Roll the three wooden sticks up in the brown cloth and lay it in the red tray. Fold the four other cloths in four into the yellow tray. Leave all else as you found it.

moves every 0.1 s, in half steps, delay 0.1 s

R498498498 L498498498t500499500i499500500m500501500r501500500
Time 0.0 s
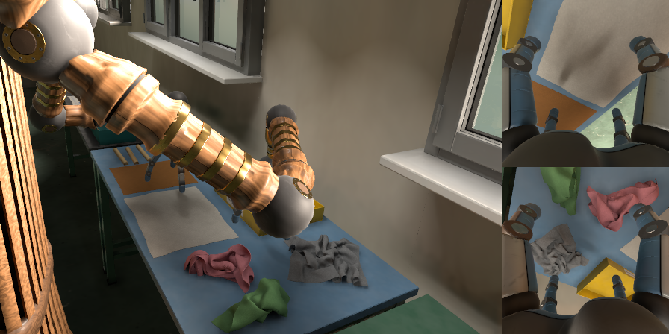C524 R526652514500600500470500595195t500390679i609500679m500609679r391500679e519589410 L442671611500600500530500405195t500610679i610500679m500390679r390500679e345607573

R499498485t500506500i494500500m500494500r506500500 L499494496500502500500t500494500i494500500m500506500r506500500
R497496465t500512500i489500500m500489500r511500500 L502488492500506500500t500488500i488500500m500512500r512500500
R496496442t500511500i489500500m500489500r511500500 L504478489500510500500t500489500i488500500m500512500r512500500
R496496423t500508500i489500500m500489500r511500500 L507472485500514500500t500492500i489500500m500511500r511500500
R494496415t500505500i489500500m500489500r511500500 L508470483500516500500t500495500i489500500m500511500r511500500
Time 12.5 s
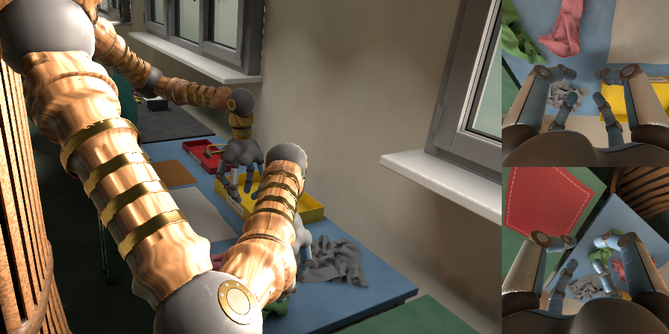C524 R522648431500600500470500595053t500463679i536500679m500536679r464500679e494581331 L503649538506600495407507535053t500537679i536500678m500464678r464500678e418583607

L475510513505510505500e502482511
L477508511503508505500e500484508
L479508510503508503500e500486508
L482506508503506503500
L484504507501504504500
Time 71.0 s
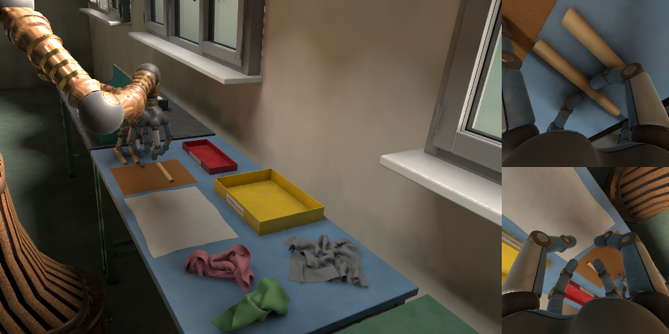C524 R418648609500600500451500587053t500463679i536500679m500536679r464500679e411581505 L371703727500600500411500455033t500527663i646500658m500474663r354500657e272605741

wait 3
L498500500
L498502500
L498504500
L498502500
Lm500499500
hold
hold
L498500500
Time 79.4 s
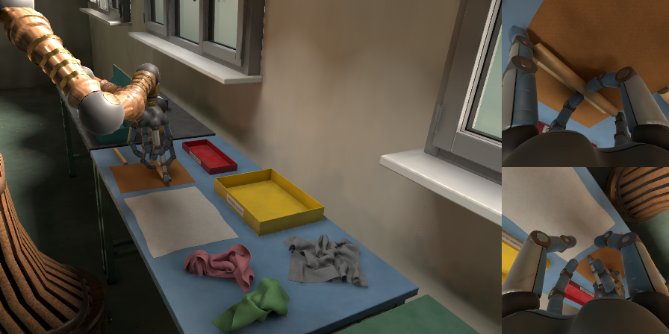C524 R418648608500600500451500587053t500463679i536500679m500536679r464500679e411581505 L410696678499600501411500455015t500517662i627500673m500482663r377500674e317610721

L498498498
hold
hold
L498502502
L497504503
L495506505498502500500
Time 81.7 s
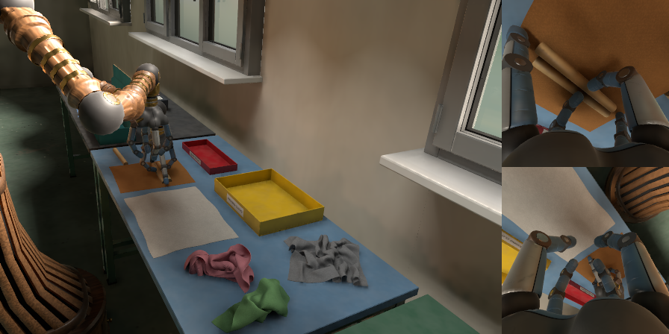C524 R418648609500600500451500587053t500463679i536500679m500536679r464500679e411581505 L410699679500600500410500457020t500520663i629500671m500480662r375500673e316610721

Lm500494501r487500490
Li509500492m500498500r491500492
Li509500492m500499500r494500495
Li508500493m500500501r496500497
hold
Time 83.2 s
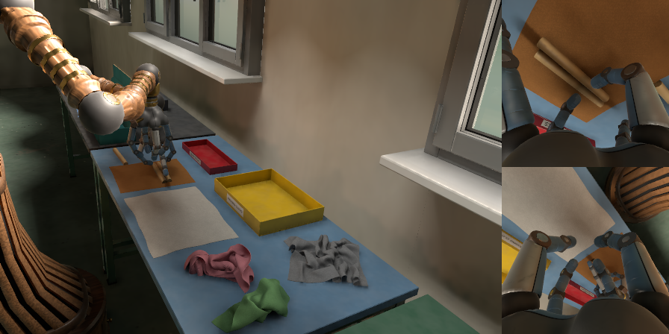C524 R418648609500600500451500587053t500463679i536500679m500536679r464500679e411581505 L407691681500600500410500456033t500527662i646500657m500474663r358500661e313609725

L446488544500498500500m500499500r495500496e447502529
L437492546r497500497e438500530
L432494549500498502500e435498527
L432494549500498502500r495500496e435496527
L437496548500498502500r497500497e440494524
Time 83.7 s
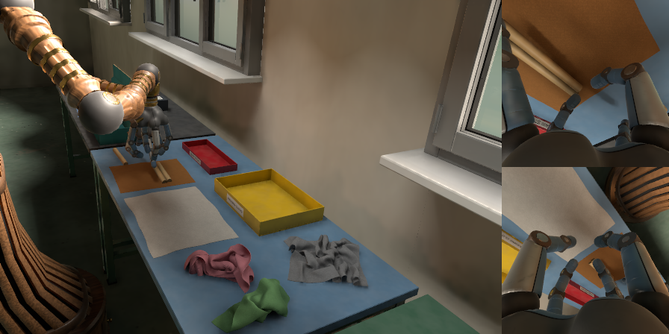C524 R418648609500600500451500587053t500463679i536500679m500536679r464500679e411581505 L391688694501600500411501455034t500527663i646500657m500473663r359500662e296610732

L439500544500498502500e442494520
L440502540500496502500r495500496e445492519
L438502540r497500497
L438502542500496502500
L438504540r495500496
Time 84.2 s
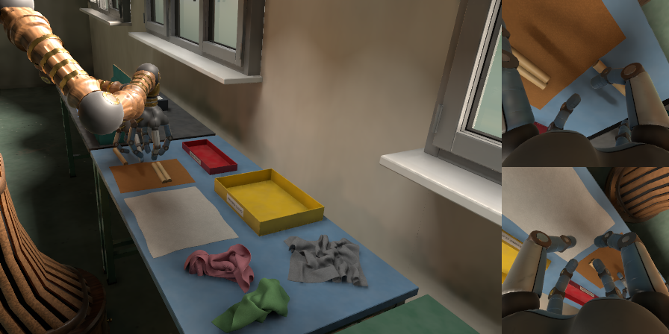C524 R418648609500600500451500587053t500463679i536500679m500536679r464500679e411581505 L374689706501600500412501452034t500527663i646500657m500473663r358500661e277608738

L438508540502498502500r497500497
L443510537502496502500
L452510535r495500496
L463514531500498502500r497500497
L472522525
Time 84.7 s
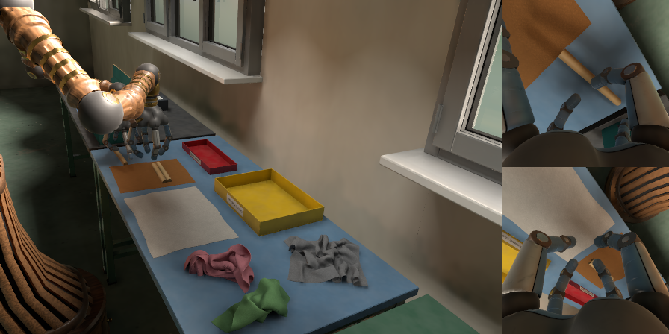C524 R418648609500600500451500587053t500463679i536500679m500536679r464500679e411581505 L359691716500600500413500450034t500527663i646500657m500473663r358500661e260604741

L482526519500498500500r495500496
L487526512r495500496
L493520505
Lr497500497
L498500500
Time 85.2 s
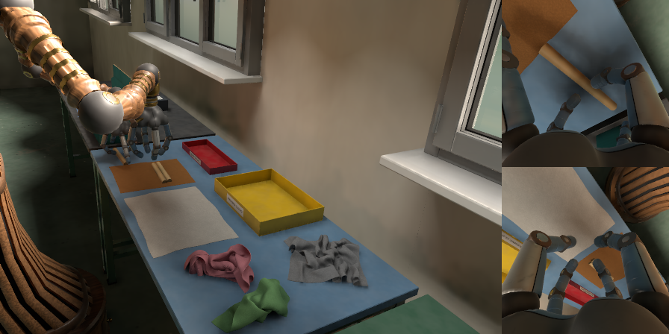C524 R418648609500600500451500587053t500463679i536500679m500536679r464500679e411581505 L355698720500600500414500449034t500527663i646500657m500473663r355500659e256604741

hold
hold
L500502500
L500506500
L498508498
L498510498
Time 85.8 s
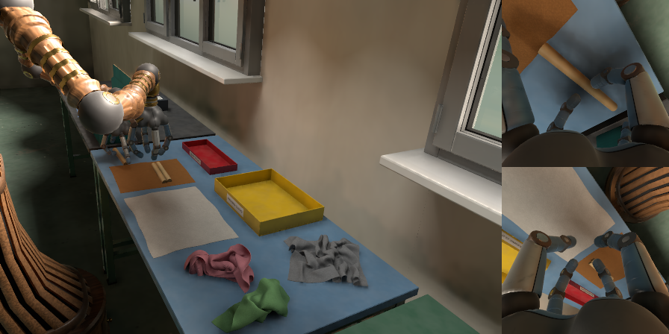C524 R418648609500600500451500587053t500463679i536500679m500536679r464500679e411581505 L356699720500600500414500449034t500527663i646500657m500473663r354500658e256604741

L498510500
L498510500
L498510498
L498508498
L498506500
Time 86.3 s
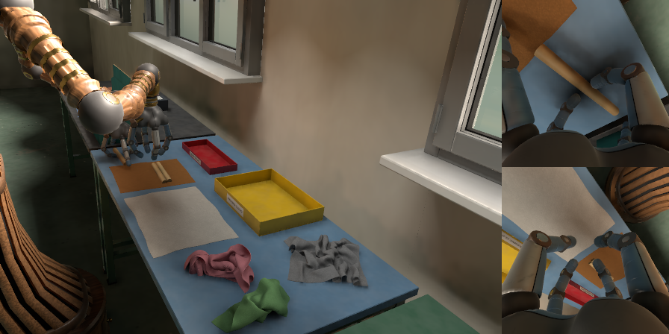C524 R418648609500600500451500587053t500463679i536500679m500536679r464500679e411581505 L355702720500600500414500449034t500527663i646500657m500473663r354500658e257605740

L498504500
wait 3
L500500500
hold
L498500498
hold
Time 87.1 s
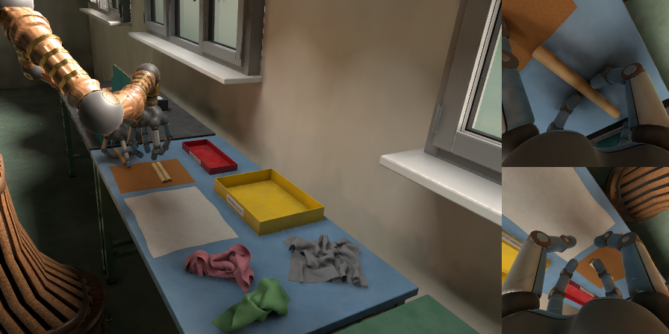C524 R418648609500600500451500587053t500463679i536500679m500536679r464500679e411581505 L356703720500600500414500449033t500527662i646500657m500473662r354500658e257605739

Lt500500501m500500501
L498500500
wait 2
Lt500498500m500503500
Lt500495500m500505500
Lm500505500
Lt500495500m500505500
Lt500496500m500505500
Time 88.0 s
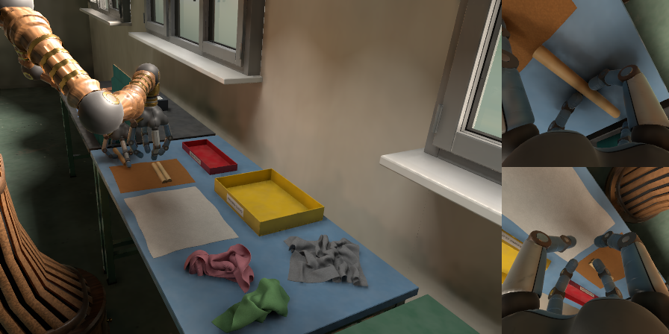C524 R418648609500600500451500587053t500463679i536500679m500536679r464500679e411581505 L356703720500600500414500449023t500522663i646500657m500478663r354500658e257605739

Lt500496500m500505500
Lt500496500m500504500
Lt500500499i499500501m500501499
Lt500498498i494500505m500504497r506500505
Li493500506r508500506
Lt500497498i492500506r508500506
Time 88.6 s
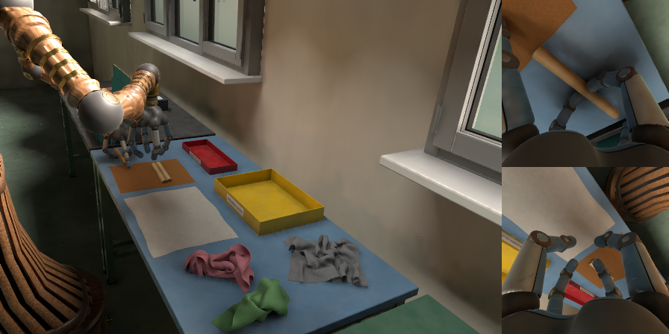C524 R418648609500600500451500587053t500463679i536500679m500536679r464500679e411581505 L356703720500600500414500449016t500518662i645500659m500482662r355500659e257605739

Li492500506m500504498r508500506
Li492500506r508500506
Li492500506
Li492500506r508500505
hold
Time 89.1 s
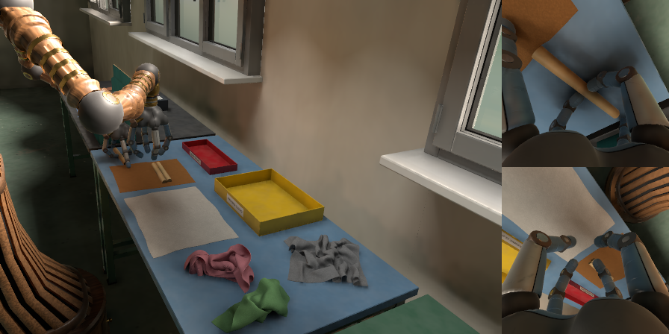C524 R418648609500600500451500587053t500463679i536500679m500536679r464500679e411581505 L356703720500600500414500449016t500518662i638500664m500482662r363500665e257605739

Li492500506r508500505
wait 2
L498488500
L498478500
L498470498i494500504r507500504
L503464495r506500504
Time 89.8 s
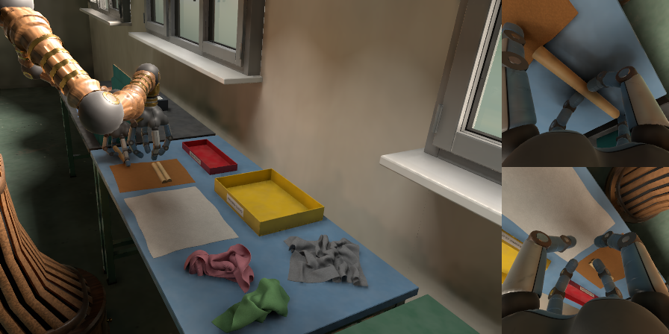C524 R418648609500600500451500587053t500463679i536500679m500536679r464500679e411581505 L356699720500600500414500449016t500518662i631500670m500482662r371500669e256604740

L515466485
L526472473i498500501r505500503
L531482470502502502500
L533490470
L534494473500502500500i498500501
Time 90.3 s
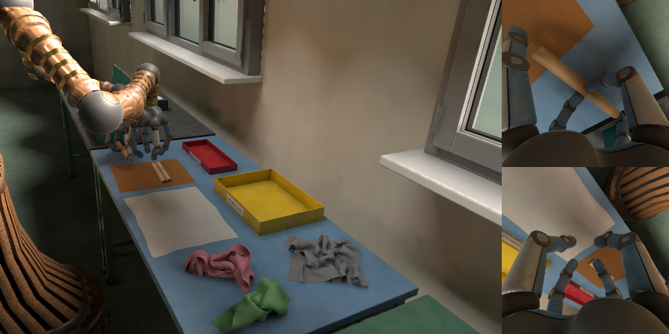C524 R418648609500600500451500587053t500463679i536500679m500536679r464500679e411581505 L362692714499600500414500450016t500518662i627500672m500482662r378500674e261605740

L534494475
L533496472500502498500
L534496473i497500501
L534496475500502498500
L536496475
